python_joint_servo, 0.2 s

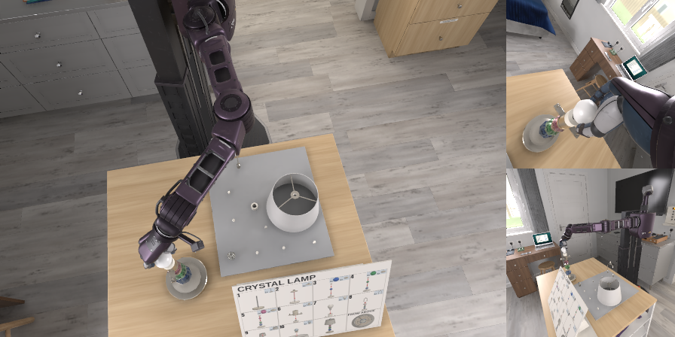R joints 99 60 88 55 -114 -55 29, 51 -770 327, 0 0 -100, -75 -67 0, 29, tips 12 11 104, 12 68 105, 5 36 57, -8 34 51, -18 34 46. Torso joints 724. Base. Camera 324 -924 1248, -8 42 -91, 99 12 -3
arm.servo_j([1.725, 1.044, 1.529, 0.961, -1.982, -0.953, 0.510])
arm.gripper.move(0.029)
arm.move_thumb(0.012, 0.011, 0.104)
arm.move_index(0.012, 0.068, 0.105)
arm.move_middle(0.005, 0.036, 0.057)
arm.move_ring(-0.008, 0.034, 0.051)
arm.move_little(-0.018, 0.034, 0.046)
torso.move(0.724)
base.move(0.000, 0.000, 0.000)

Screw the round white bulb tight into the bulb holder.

arm.servo_j([1.725, 1.044, 1.528, 0.960, -1.983, -0.953, 0.509])
arm.gripper.move(0.032)
arm.move_thumb(0.012, 0.009, 0.105)
arm.move_index(0.012, 0.070, 0.105)
arm.move_ring(-0.008, 0.034, 0.052)
arm.move_little(-0.018, 0.034, 0.047)
